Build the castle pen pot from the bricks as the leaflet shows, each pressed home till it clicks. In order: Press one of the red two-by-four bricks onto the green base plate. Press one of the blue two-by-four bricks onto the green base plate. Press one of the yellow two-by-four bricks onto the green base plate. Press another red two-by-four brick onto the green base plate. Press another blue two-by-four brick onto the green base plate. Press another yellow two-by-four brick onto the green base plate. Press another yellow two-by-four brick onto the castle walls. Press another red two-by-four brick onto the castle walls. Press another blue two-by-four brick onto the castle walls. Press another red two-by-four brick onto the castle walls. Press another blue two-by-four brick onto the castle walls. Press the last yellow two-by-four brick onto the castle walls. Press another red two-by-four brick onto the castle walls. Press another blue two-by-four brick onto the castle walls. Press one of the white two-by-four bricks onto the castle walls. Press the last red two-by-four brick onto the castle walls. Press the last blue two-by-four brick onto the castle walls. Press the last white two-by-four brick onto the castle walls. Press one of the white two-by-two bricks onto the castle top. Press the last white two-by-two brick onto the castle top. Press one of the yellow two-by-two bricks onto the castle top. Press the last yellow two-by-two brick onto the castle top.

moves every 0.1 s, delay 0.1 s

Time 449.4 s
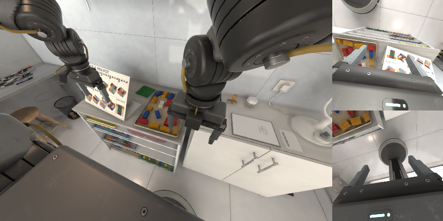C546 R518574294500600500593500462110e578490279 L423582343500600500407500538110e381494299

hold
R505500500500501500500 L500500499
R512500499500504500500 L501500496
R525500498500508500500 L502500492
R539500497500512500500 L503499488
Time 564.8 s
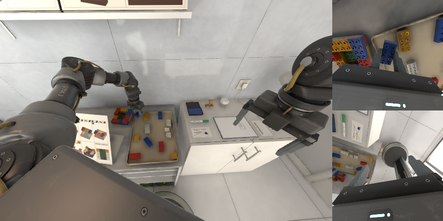C546 R566574292500600500561500421110e617490257 L445657388500600500590500456030e412554348

L463493495500493500500
L445499493500489500500
L435500491500487500500
L434500491500486500500
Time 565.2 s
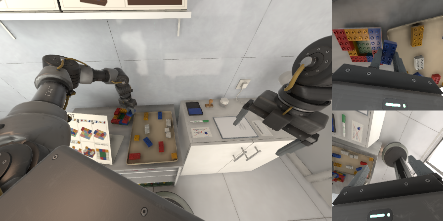C546 R566574292500600500561500421110e616490257 L430653386500600500594500466030e400552343

L440500492500487500500
L449500493500490500500
L467501495500494501500
L482503498500496501500
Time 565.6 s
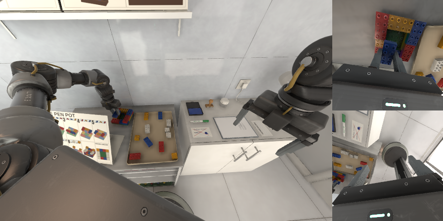C546 R566574292500600500561500421110e617490257 L405654382500600500599500484030e384553333

L494506500
L499507500
L501505500
L500502500
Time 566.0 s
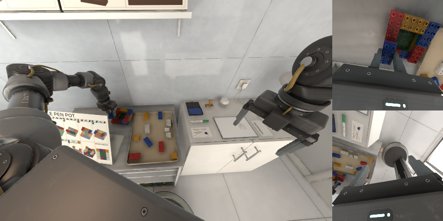C546 R566574292500600500561500421110e617490257 L400656381500600500599500487030e383554332

hold
hold
hold
L500504498
L500508498
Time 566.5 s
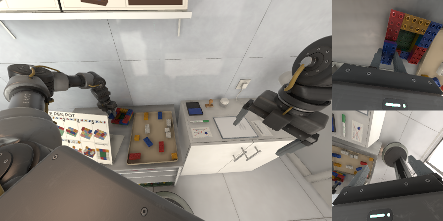C546 R566574292500600500561500421110e617490257 L400657381500600500599500487030e383554332

L500511499
L501512501
L501511501
L500508500
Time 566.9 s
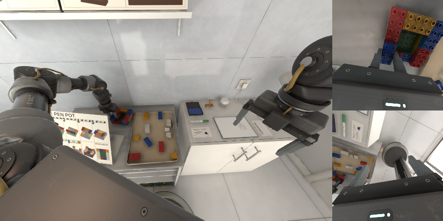C546 R566574292500600500561500421110e617490257 L400662381500600500599500487030e384557333

L500505499
hold
hold
hold
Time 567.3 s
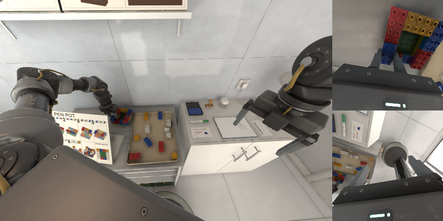C546 R566574292500600500561500421110e617490257 L400663381499600500599500487030e385558333

L499508500
L499514500
L499515500
L499513500
L499508500
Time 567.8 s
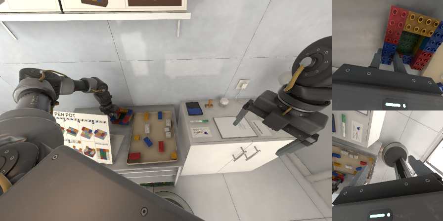C546 R566574292500600500561500421110e616491258 L399664382500600500599501487030e385559335

L499502500
L499501500
hold
hold
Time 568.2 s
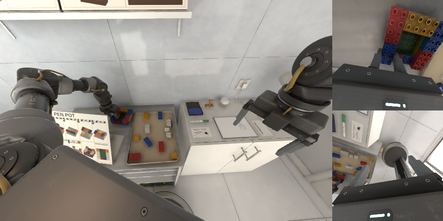C546 R566574292500600500561500421110e617490257 L400663381499600500599501487030e384558333

hold
L500501499499500499512
hold
hold
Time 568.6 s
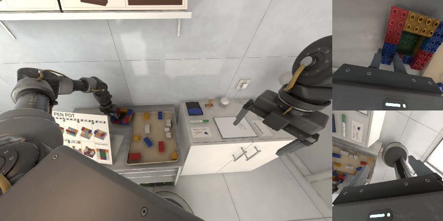C546 R566574292500600500561500421110e617490257 L400664381500600500599500487030e384558333

hold
L500498500
L500489499
L501480500
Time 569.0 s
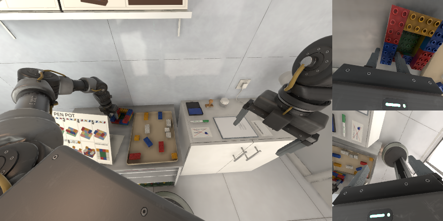C546 R566574292500600500561500421110e617490257 L400664381500600500599500487042e385558333

L508480501500499500500
L518485502500498500500
L537492505500497500500
L554498508500496501500
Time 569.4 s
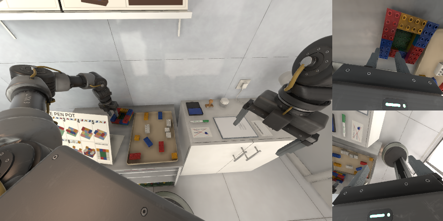C546 R566574292500600500561500421110e617490257 L404656381501600500599499488042e384555333

L563500509500495501500
L565500509500494500500e542500525
L567500509500494499500
L566500509500494500500
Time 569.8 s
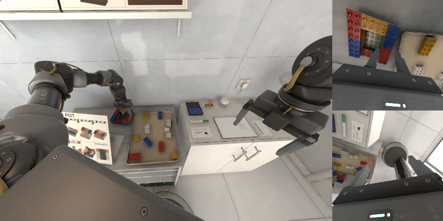C546 R566574292500600500561500421110e617490257 L429656385500600500600500496042e398555342

L559503507500495500500
L550507506500496500500
L533513504
L517515502500499500500
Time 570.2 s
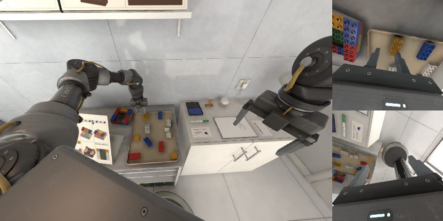C546 R566574292500600500561500421110e617490257 L454657389500600500600500504042e418558350

L506512501
L501506501
hold
hold
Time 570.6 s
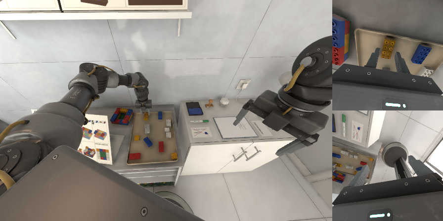C546 R566574292500600500561500421110e617490257 L459662390500600500600500505042e424562351

hold
L499503500
L499507501
L499512500
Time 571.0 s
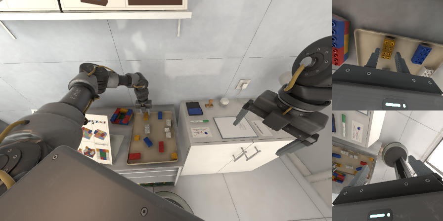C546 R566574292500600500561500421110e617490257 L459663390500600500600500505042e424562351

L500514500
L500511500
L500507500
hold
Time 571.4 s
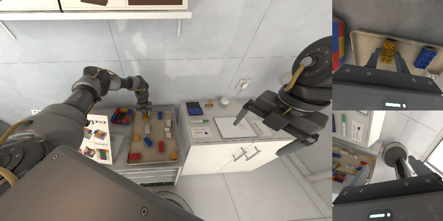C546 R566574292500600500561500421110e617490257 L459668390500600500600500505042e425565351

hold
L500500500500500499477
hold
hold
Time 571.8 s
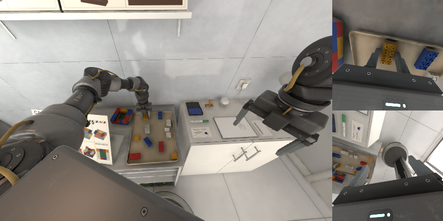C546 R566574292500600500561500421110e617490257 L459669390500600500600500505042e425566351

hold
hold
hold
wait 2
L500490500
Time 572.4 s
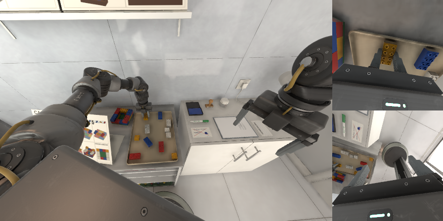C546 R566574292500600500561500421110e617490257 L459669390501600500600500505030e425566351

L499479499500499500500
L496470498500496500500
L491468497500492501500
L480475494500484501500
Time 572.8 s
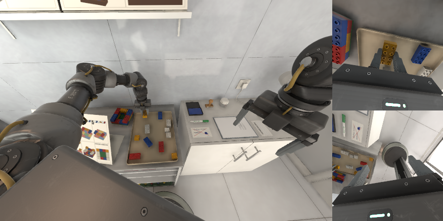C546 R566574292500600500561500421110e617490257 L457659390500600500600500509030e422561350

L471485491500476500500
L465494490500472499500e465496490
L464499490499471500500
L464500489499470500500
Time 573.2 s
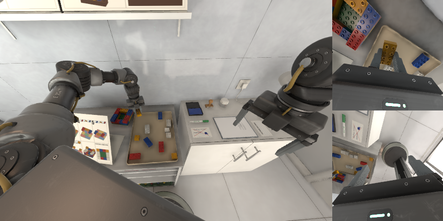C546 R566574292500600500561500421110e617491257 L445654386500600500590499543030e409558347

L464500489500470500500
L464500489500470500500
L465500489500470500500
L465500490500470500500
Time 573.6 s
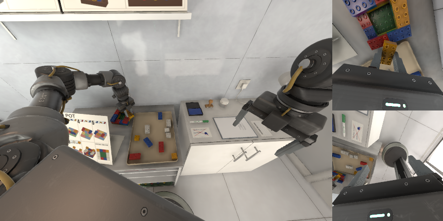C546 R566575292500600500561500421110e617491257 L429654381500600500562500579030e395559340

L465500490499471500500
L468500490499473500500
L473500491500477500500
L483501495500485500500
